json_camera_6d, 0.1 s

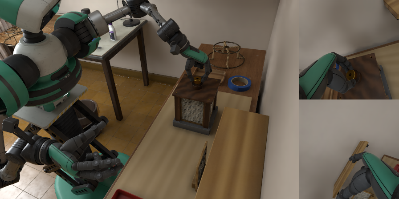R -95 100 510, 90 -38 19, 40 62 -67, 96, tips 15 -12 123, 23 106 124, 6 106 125, -10 40 67, -22 39 60. L 186 -83 873, 10 78 62, -99 5 10, 24, tips 15 -27 124, 24 -66 125, 7 -66 125, -10 -43 56, -22 -42 51. Base. Camera 1533, -10 -77 -63
{"right": {"position": [-0.095, 0.100, 0.510], "rotation": [-0.137, -0.681, -0.719, 0.404, 0.625, -0.668], "gripper": 0.096, "thumb": [0.015, -0.012, 0.123], "index": [0.023, 0.106, 0.124], "middle": [0.006, 0.106, 0.125], "ring": [-0.010, 0.040, 0.067], "little": [-0.022, 0.039, 0.060]}, "left": {"position": [0.186, -0.083, 0.873], "rotation": [-0.045, 0.623, -0.781, -0.994, 0.049, 0.096], "gripper": 0.024, "thumb": [0.015, -0.027, 0.124], "index": [0.024, -0.066, 0.125], "middle": [0.007, -0.066, 0.125], "ring": [-0.010, -0.043, 0.056], "little": [-0.022, -0.042, 0.051]}, "base": [0.000, 0.000, 0.000]}

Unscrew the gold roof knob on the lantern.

{"right": {"position": [-0.094, 0.101, 0.509], "rotation": [-0.137, -0.681, -0.720, 0.405, 0.624, -0.668], "gripper": 0.096, "thumb": [0.015, -0.012, 0.123], "index": [0.023, 0.106, 0.124], "middle": [0.006, 0.106, 0.125], "ring": [-0.010, 0.040, 0.067], "little": [-0.021, 0.040, 0.061]}, "left": {"position": [0.186, -0.083, 0.872], "rotation": [0.474, 0.512, -0.716, -0.874, 0.375, -0.310], "gripper": 0.010, "thumb": [0.017, -0.037, 0.122], "index": [0.023, -0.059, 0.123], "middle": [0.007, -0.062, 0.124], "ring": [-0.011, -0.043, 0.056], "little": [-0.021, -0.042, 0.051]}, "base": [0.000, 0.000, 0.000]}
